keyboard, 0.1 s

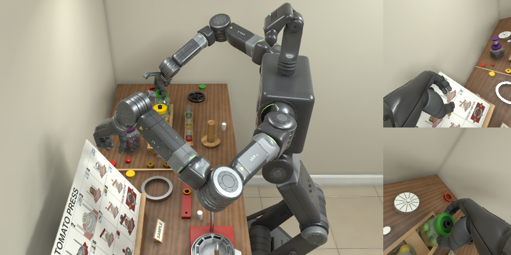R -143 1052 1557, 0 100 1, -35 -1 94, 57, tips 15 11 124, 24 82 125, 7 83 125, -11 43 55, -22 42 51. L -231 803 893, 0 100 0, 88 0 -48, 26, tips 14 -26 124, 24 -67 125, 6 -67 125, -10 -40 66, -22 -39 60. Base. Camera 1191, 0 63 78, 100 0 0

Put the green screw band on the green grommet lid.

R> f1 q12 z5 thumb 0 -2 0 index 0 1 0 middle 0 1 0
